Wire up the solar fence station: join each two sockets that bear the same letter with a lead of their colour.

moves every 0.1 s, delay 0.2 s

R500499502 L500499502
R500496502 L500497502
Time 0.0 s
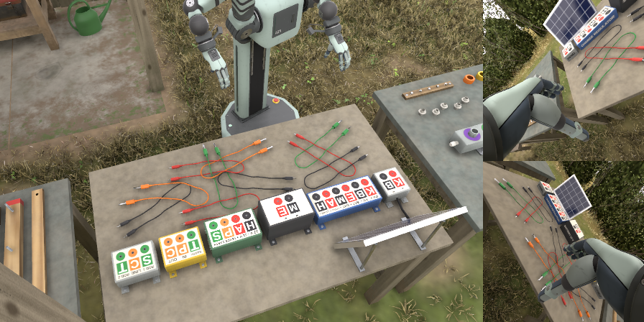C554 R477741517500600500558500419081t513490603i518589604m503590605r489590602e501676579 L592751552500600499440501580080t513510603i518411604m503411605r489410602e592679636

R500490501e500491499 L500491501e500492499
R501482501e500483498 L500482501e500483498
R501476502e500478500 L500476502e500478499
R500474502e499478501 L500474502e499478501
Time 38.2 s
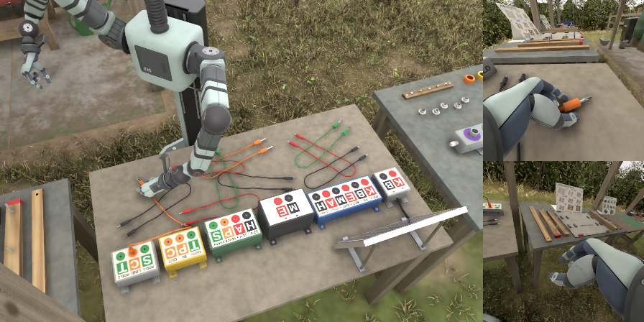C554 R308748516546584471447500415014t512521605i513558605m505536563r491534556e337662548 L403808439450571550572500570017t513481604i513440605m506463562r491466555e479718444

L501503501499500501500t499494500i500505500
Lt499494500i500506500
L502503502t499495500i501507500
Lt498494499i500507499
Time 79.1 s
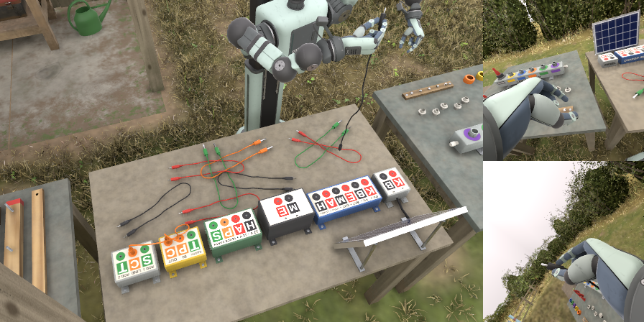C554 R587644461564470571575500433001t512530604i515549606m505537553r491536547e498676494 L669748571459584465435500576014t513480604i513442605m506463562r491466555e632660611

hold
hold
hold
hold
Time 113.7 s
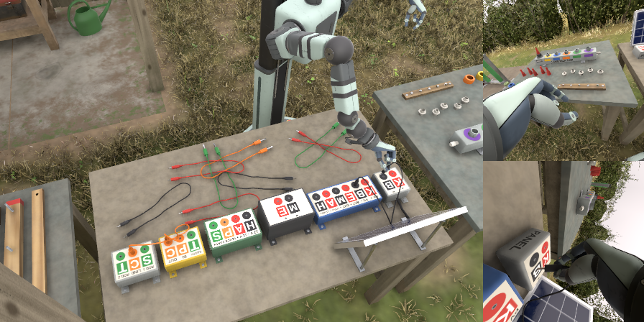C554 R633783442526568431595496532000t507529605i518544606m506538553r491536547e575692494 L685748611469584456418500557014t513480604i513442605m506463562r491466555e639660640

R498498498506500487500
R498498498506500486500
R498499499506500486500
R499499499506500486500
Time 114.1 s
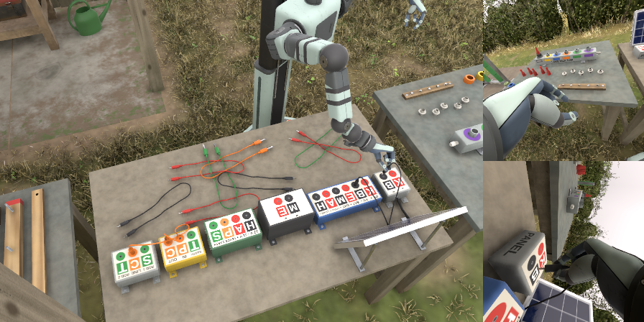C554 R634783442538567436592477531000t507529605i518544606m506538553r491536547e570697487 L685748611469584456418500557014t513480604i513442605m506463562r491466555e639660640

R499498499505500485500
R498499499505499486500
R498499499503499492500
R499499500501500497500
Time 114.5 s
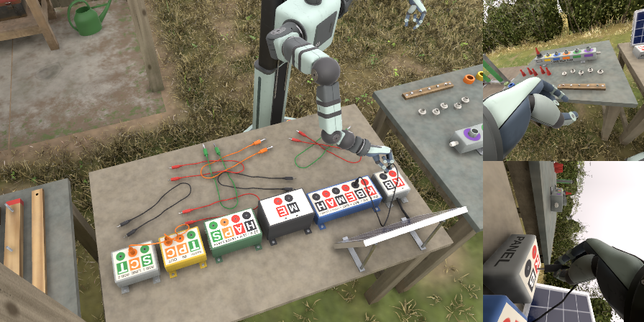C554 R634783442551563442585457529000t507529605i518544606m506538553r491536547e564706481 L685748611469584456418500557014t513480604i513442605m506463562r491466555e639660640

hold
hold
hold
hold
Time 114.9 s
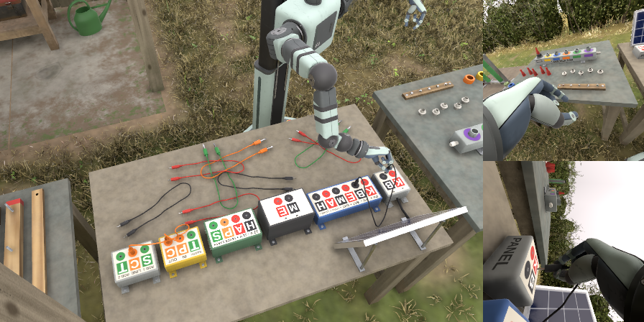C554 R634783441553562443584454528000t507529605i518544606m506538553r491536547e564707481 L685748611469584456418500557014t513480604i513442605m506463562r491466555e639660640

hold
hold
R499505501
R499509502499500501500t506513496i498489495
R498507502t506512497i498490496
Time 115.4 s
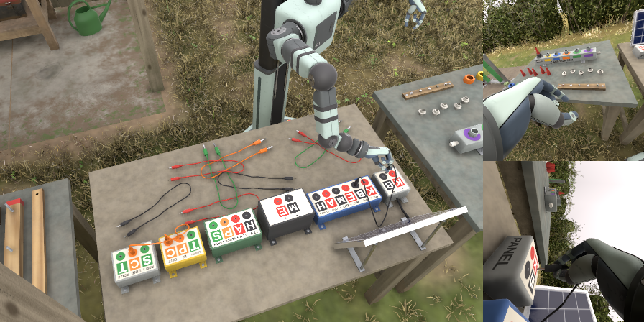C554 R634783441553562443584454528000t507529605i518544606m506538553r491536547e564708481 L685748611469584456418500557014t513480604i513442605m506463562r491466555e639660640

R499502501t506511498i499491497
Rt505511498i501491497m500499501r500500501
Rt504510498m500499502
Ri501490497r500500502
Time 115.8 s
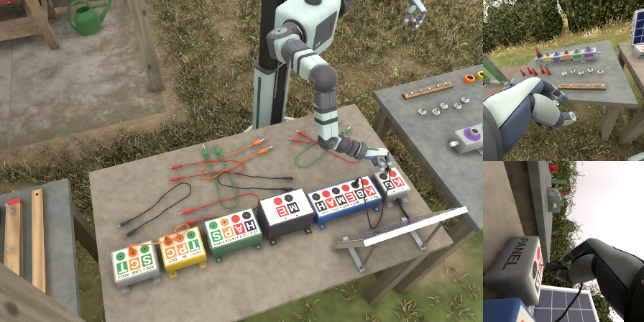C554 R633786442552563442585455528001t509528605i514547606m506538553r491536547e565709481 L685748611469584456418500557014t513480604i513442605m506463562r491466555e639660640

Ri501491497m500500502
Rt503510497r500499501
Rt503510497r500499501
Ri501494498m500500501
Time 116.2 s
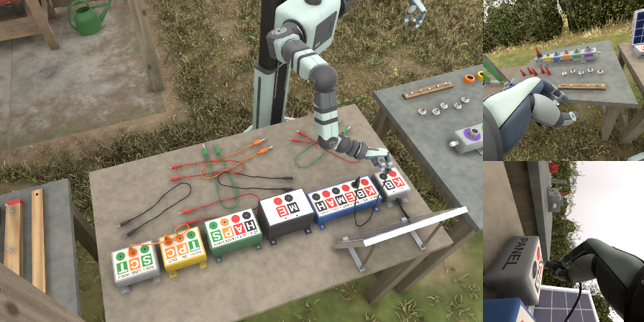C554 R634786442552563442585455528002t510527606i513546606m506537555r491536549e565709481 L685748611469584456418500557014t513480604i513442605m506463562r491466555e639660640

hold
R499499500499500501500t503516495i501492497
R498500500497500504500t503520494i502489496m500500499r500500499
R497500500496500507500i502488496m500500498r500501498
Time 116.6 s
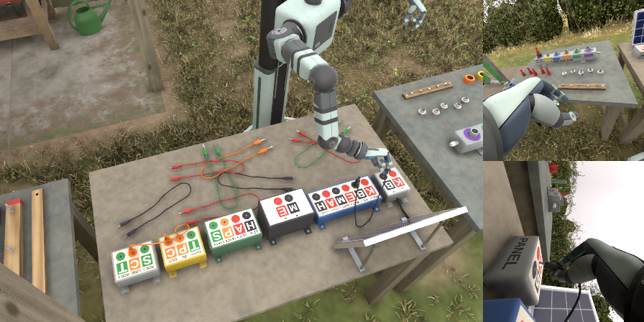C554 R633786442552563442585455528002t510526606i514544606m506537556r491535550e565709481 L685748611469584456418500557014t513480604i513442605m506463562r491466555e639660640

R497500499495500509500
R498500499495500507500m500500498
R499500500497500504500
hold
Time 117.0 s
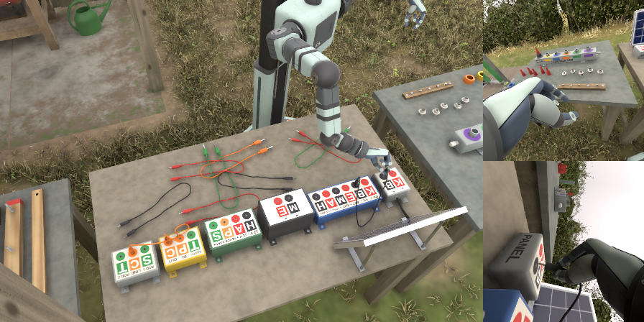C554 R633786441546564438589466531001t509527605i514545606m506537554r491536548e567705483 L685748611469584456418500557014t513480604i513442605m506463562r491466555e639660640

hold
hold
hold
hold
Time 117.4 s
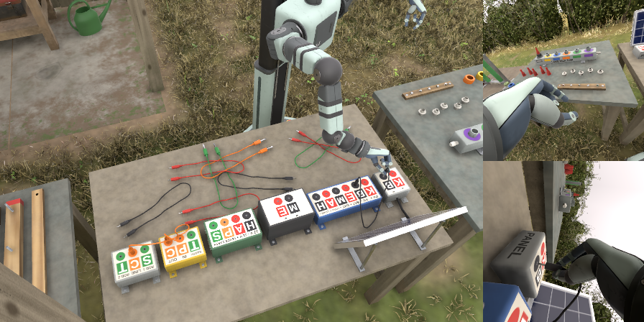C554 R633786441544564437590469531001t509527605i514545606m506537553r491536548e568704483 L685748611469584456418500557014t513480604i513442605m506463562r491466555e639660640

hold
hold
hold
R500499501498500502500
R500499502496500504500
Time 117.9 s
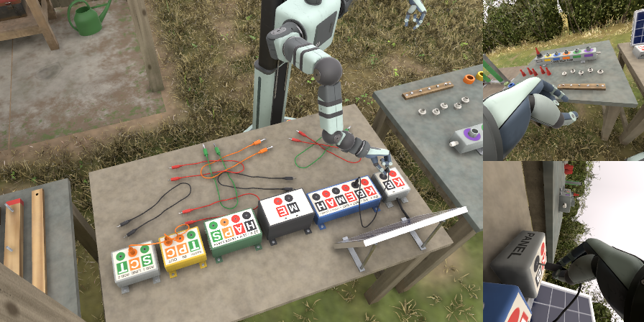C554 R633786441544564437590469531001t509527605i514545606m506537553r491536548e568704483 L685748611469584456418500557014t513480604i513442605m506463562r491466555e639660640

R500500502497500503500
R499501501t506518495i502489496r500500499
R499503501
R499505501
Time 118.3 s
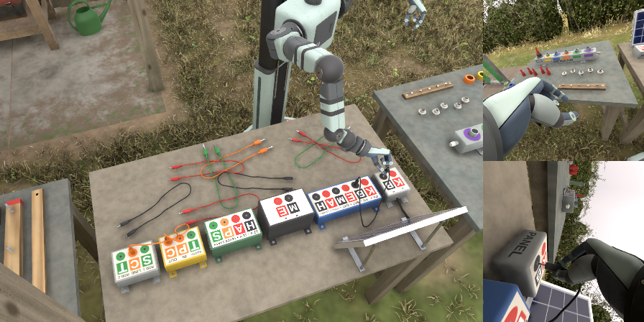C554 R633786441542563435591473532001t509527605i514545606m506537553r491536548e569703485 L685748611469584456418500557014t513480604i513442605m506463562r491466555e639660640

hold
hold
Rt506521493i502487495
Rt506523492i502485494
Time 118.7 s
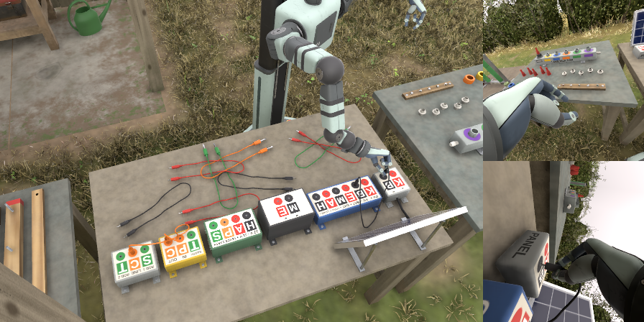C554 R633787441542563435591473532001t509527606i514544606m506537553r491536547e569704484 L685748611469584456418500557014t513480604i513442605m506463562r491466555e639660640

R499501500500500501500t507526490i503482492
R501501500498500504500t507528489i502480490
R501502501497500507500t507528488i501477488
R500502501t507523491i503478490
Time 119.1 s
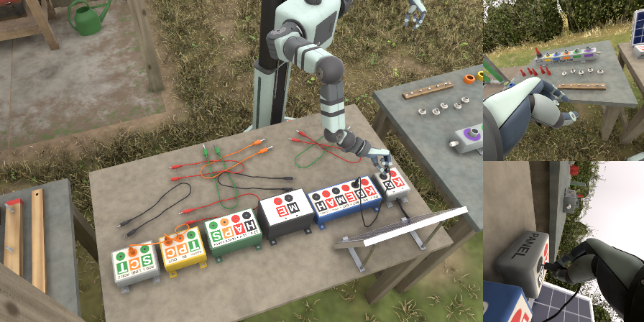C554 R633787442541563435591474533000t509529605i516545606m506537553r491536547e570703485 L685748611469584456418500557014t513480604i513442605m506463562r491466555e639660640

R499502501500500501500t507515495i502485494m500501499
R498502500501500498500i502487495
R498503500t508517494i503484493
R498504500501500498500t508519493i503481492
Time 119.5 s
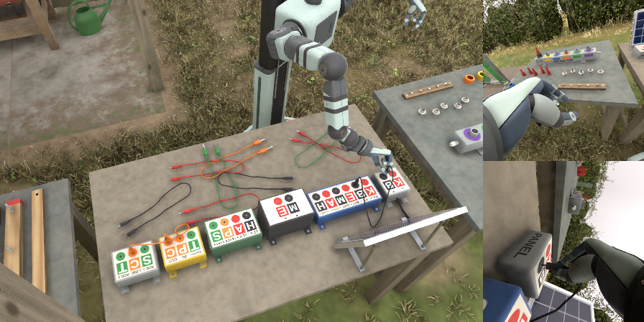C554 R634788442538564433592479533000t508530605i513546606m506538553r491536547e571703486 L685748611469584455418500557014t513480604i513442605m506463562r491466555e639660640

R498504500501500498500t509521492i504479491
R499502500501500498500t509523491i504477489
R499500500t509524489i504474487
hold
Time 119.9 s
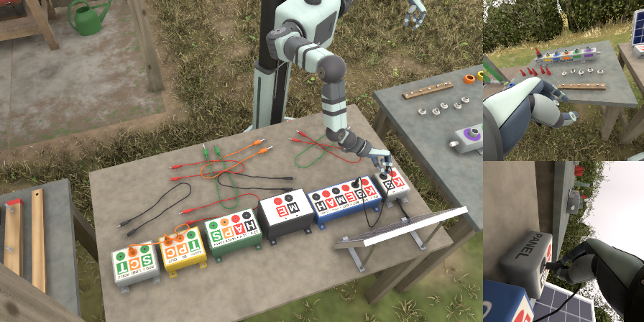C554 R634789442540563434591476533000t508531604i514546606m506538552r491536547e571704485 L685748611469584456418500557014t513480604i513442605m506463562r491466555e639660640

Ri505476488
R499499501
hold
hold
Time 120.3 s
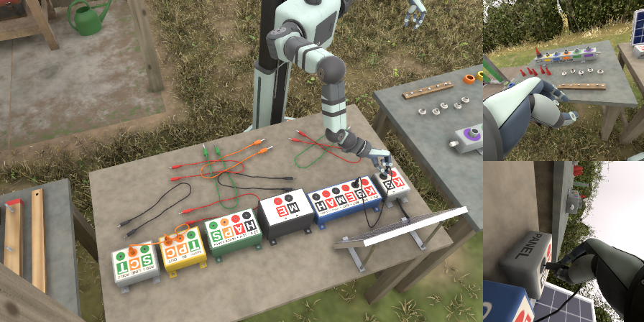C554 R634789442541564434591476533000t508531604i514545606m506538552r491536547e571704485 L685748611469584456418500557014t513480604i513442605m506463562r491466555e639660640

Rt507516495i503484494
R499498501t503506499i501495499
Rt500499500i500500499
R499498500499500501500i500500499
R499497500497500506500i500500499
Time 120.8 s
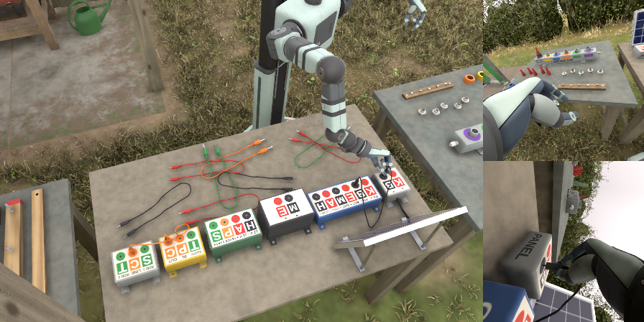C554 R634789442541564434591476533001t508529605i513546606m506538552r491536547e571704485 L685748611469584456418500557014t513480604i513442605m506463562r491466555e639660640

R499495501496500511500t501502499i500502500
R499493502495500514500t501500499i500504499
R499493502494500515500t502497499i499512499m500499503r500499502
R498494502494500515500t504494499i499512497m500499505r500498505
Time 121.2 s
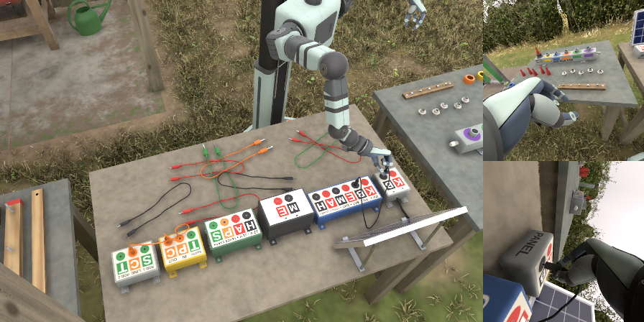C554 R633788442533565432593487534003t508526605i514546606m506538552r491536547e574698490 L685748610469584456418500557014t513480604i513442605m506463562r491466555e639660640

R498495501495500515500t503495500i499507499m500499507r500498505
R499496501495500515500t502499500i499501500m500500504r500499505
R499496501495500514500i500498501m500501503r500500504
R498497501497500508500t501502501m500500502
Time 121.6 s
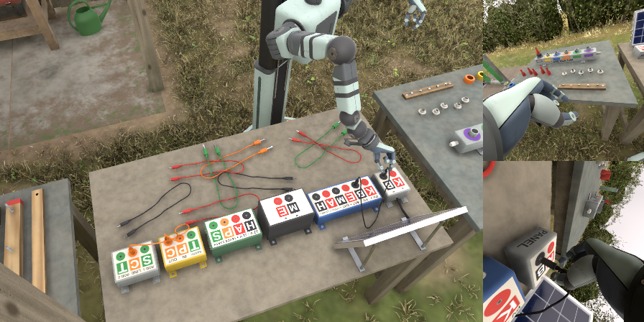C554 R633785442519565426594511534012t511522604i513557604m506537558r491534552e580691499 L685748611469584456418500557014t513480604i513442605m506463562r491466555e639660640

R498498500499500503500r500500502
Rm500500502
hold
hold
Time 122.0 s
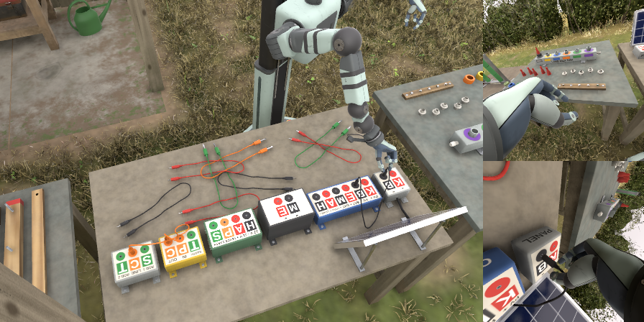C554 R633784442512564424592522533010t512523605i513555605m506537560r491534555e583690502 L685748611469584456418500557014t513480604i513442605m506463562r491466555e639660640

Rm500499501
R500499500t500505499i500497500
R501498497t500506499i500496500
R502498496t500506500i500496500
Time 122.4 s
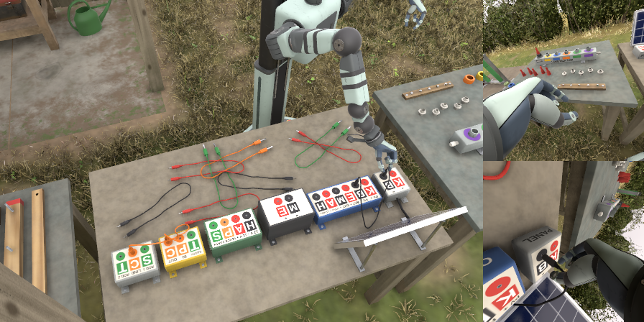C554 R633784442512564424592522533008t512524605i513554605m506536562r491534555e583690502 L685748611469584456418500557014t513480604i513442605m506463562r491466555e639660640

Ri500496500
R499500500t500503500i500496500
Rt500505500i500495500
Rt500505500i500495500
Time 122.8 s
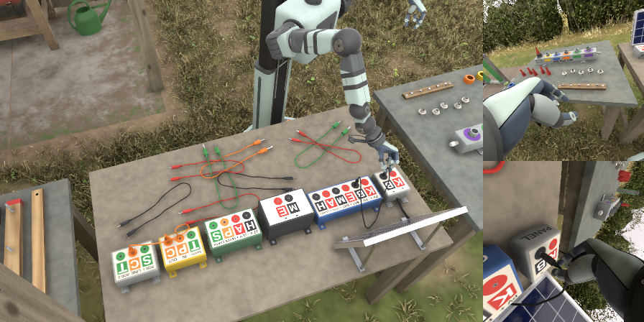C554 R633784441512564424592522533000t512530605i513549605m506536562r491534555e583690502 L685748611469584456418500557014t513480604i513442605m506463562r491466555e639660640

Rt500505500i500495500
Rt500505500i500498500
R499499501t501507498i501493498
R499502501t501512496i502487496m500500497r500500498
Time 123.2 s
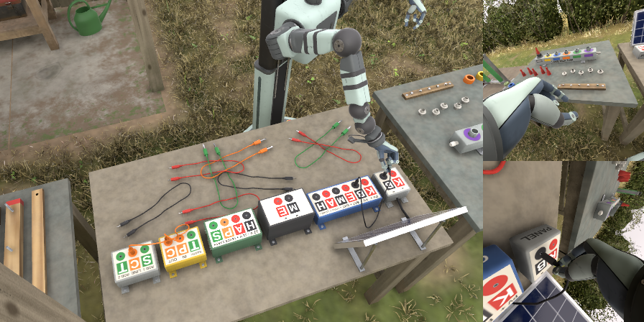C554 R633784441512564424592522533000t512534605i513547606m506536562r491534555e583690502 L685748611469584456418500557014t513480604i513442605m506463562r491466555e639660640

R499505501t502512496
R498508501t502513496i502488496r500500497
R497510501t502515495i502487495m500500497
R496513500t503517494i503486494r500500498
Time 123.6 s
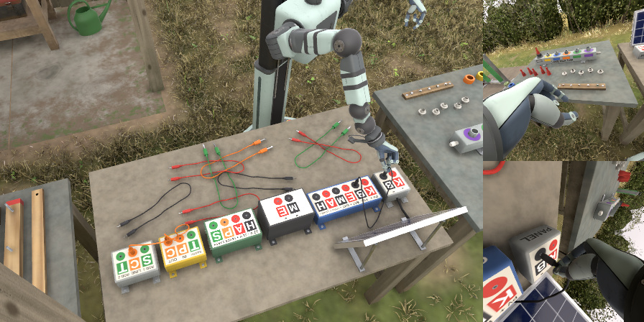C554 R634784441512563424592522533000t511534605i514544606m506536559r491534553e583691501 L685748611469584455418500557014t513480604i513442605m506463562r491466555e639660640

R495515500t504518493i503484493m500500497r500500498
R494516500t504519493i503483493m500500497r500500498
R494518500t505520493i503482492r500500498
R493516501t506519493m500500498r500501498
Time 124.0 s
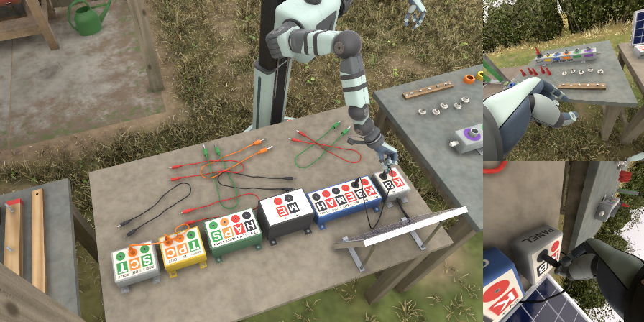C554 R634787441513563423592521533000t509536604i514544606m506536556r492534551e583693500 L685748611469584455418500557014t513480604i513442605m506463562r491466555e639660640

R491516502m500501498r500501498
R492513502r500501498
R494508502
R496503502
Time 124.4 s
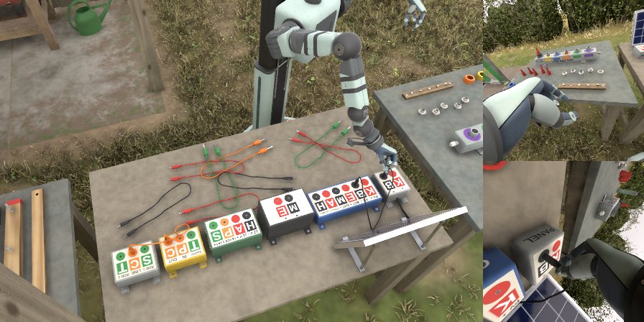C554 R634787441514562423592520533000t508537604i514543606m506537554r491535548e583693500 L685748611469584455418500557014t513480604i513442605m506463562r491466555e639660640

R498499503r500501499
R498497503
hold
hold
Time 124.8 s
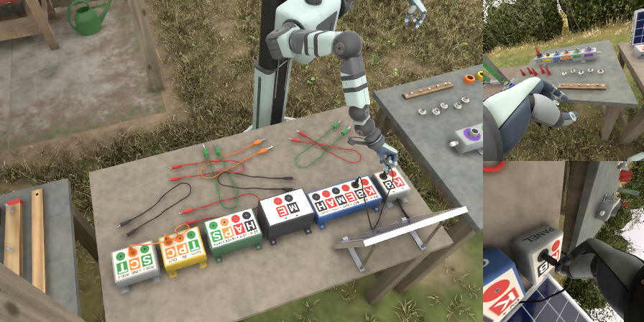C554 R634786441512564424592522533000t510537604i515543606m506537553r491536547e583692501 L686748610469584456418500557014t513480604i513442605m506463562r491466555e639660640

R498498501
hold
hold
hold
hold
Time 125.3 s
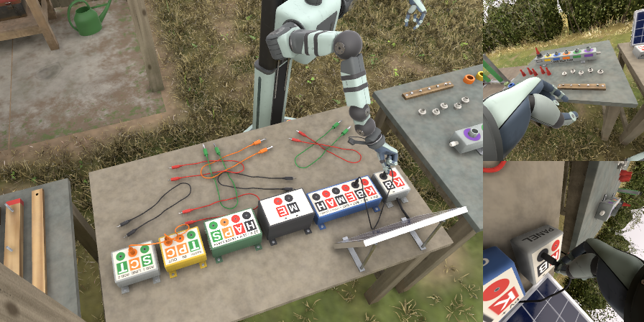C554 R634786441512564424592522533000t510537605i515543606m506537553r491536547e583692501 L685748611469584456418500557014t513480604i513442605m506463562r491466555e639660640

Rt503512495i501487494m500500501r500500501
Rt503498499i500501499m500499505r500499504
Rt502486500i498512500m499501506r500498506
Rt502484500i498514500m499501506r500499505
Rt501485500i498513500m500500505r500499505
Rt500493500i499506500
hold
